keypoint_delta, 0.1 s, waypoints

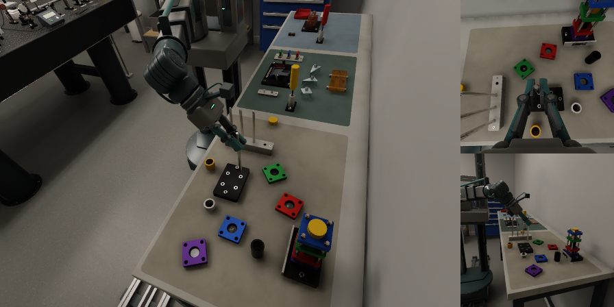R -16 416 403, 62 75 -25, -38 0 -93, 7. Camera 572, -6 75 66, 100 8 0

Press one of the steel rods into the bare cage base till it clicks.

R500518500498500494503500506
